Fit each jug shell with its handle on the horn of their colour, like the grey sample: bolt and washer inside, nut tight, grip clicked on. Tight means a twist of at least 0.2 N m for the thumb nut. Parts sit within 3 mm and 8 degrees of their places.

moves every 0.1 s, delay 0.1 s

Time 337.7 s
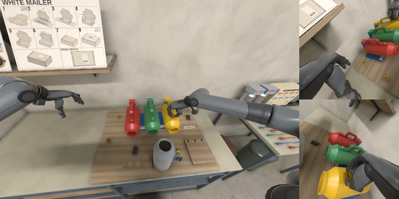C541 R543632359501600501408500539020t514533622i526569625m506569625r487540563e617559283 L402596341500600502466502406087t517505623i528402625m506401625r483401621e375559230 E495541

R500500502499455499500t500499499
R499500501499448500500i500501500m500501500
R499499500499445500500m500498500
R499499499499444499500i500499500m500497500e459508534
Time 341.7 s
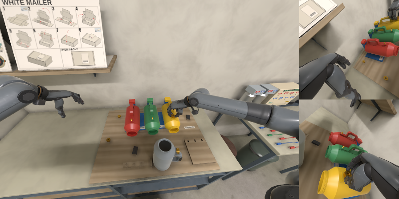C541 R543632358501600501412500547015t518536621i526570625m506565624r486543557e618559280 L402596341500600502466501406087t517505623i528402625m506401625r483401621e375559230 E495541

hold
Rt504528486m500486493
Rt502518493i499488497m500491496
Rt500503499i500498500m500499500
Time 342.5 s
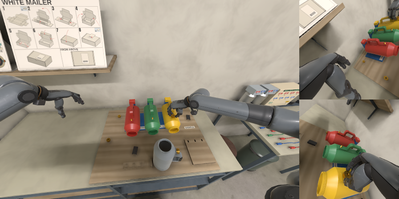C541 R543632359501600502412500548021t517532622i526572625m506567624r486543557e618559280 L402596341500600501466501406087t517505623i528402625m506401625r483401621e375559230 E495541

R500500500500494500500i500501500
R500501500499479499500i500499500m500501500
R500500500499466499500i500497500m500499500
R500500501499457499500i500496500
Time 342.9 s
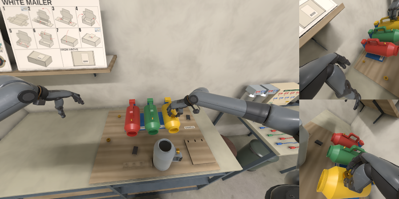C541 R544632359501600501403501523022t517532622i526572625m506569624r486543557e616561284 L402596341500600502466501406087t517505623i528402625m506401625r483401621e375559230 E495541

R499500501499450499500i500496500e472513530
R499500500499446500500
R500499500499445500500t500498501i500499500m500501501r500499502
R500499500499446499500t499493502m500496501r500498510e458506531
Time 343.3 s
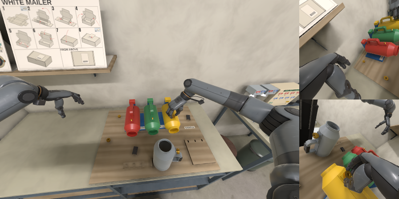C541 R543632359500600502414501449021t517531622i526570625m506568624r486542557e602567296 L402596341500600501466501406087t517505623i528402625m506401625r483401621e375559230 E495541

R501500500499446498500t500505499i499493498m500495498
R501500500499466498500t503527490i499483495m500486494r500499504
R501500499500498499500t506545476i498474491m500479489r500500497
R501500499500526500500t507545473i498474490m500479489r500500497e521497487
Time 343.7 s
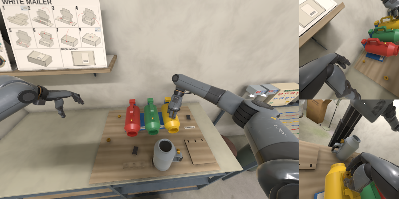C541 R543632358500600501444501417016t516534622i525568624m506564623r487540564e593567303 L402596341500600501466501406087t517505623i528402625m506401625r483401621e376559230 E495541

R502499498500544500500t508540477r500500497
R502499498500553501500t511542475i498471488m500476487r500500497
R502502498500555501500t510534479i498475490m500480489e542491466
R500503498500554501500t508530483i498480492m500485492r500500497
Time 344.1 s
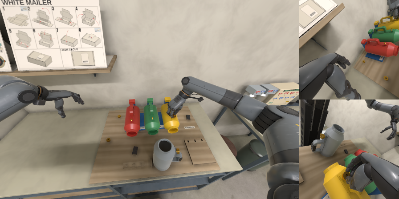C541 R543631359501600502404502473006t513539620i525564624m506560623r487540560e607565293 L402596341500600501466501406087t517505623i528402625m506401625r483401621e375559230 E495541

R500503498500553501500t507525487i499484494m500489494r500501497
R500503498500547502500t507521490i499486495m500490495r500500499
R500502498500537502500t506509497i499493498m500497498r500500503
R499502498500519502500t505493502i500501500m500505501r500500507e507491491
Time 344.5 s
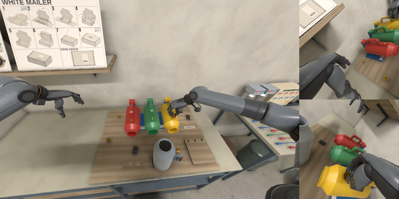C541 R544631359502600501408501539006t513539620i525564624m506560622r487541559e617559282 L402596341500600502466501406087t517505623i528402625m506401625r483401621e375559230 E495541

R498503499500497501500t504486503i500505501m500509502r500500507
R499504499499476500500t504484503i500505501m500510503r500500506
R500504499498460499500t503484503m500505501
R501504499498450499500t503485503
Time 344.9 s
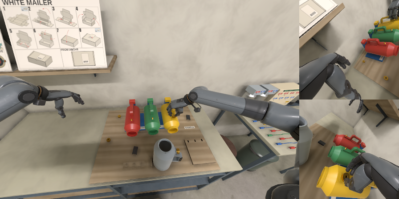C541 R544632359502600502401502513026t517526623i526569625m506569625r487541566e614561286 L402596341500600502466502406087t517505623i528402625m506401625r483401621e375559230 E495541

R500502500499446500500t502491502
R500500500499445500500t500501500i500499500
R500499500499445499500t499505499
R499499500499449499500t498509499m500496500
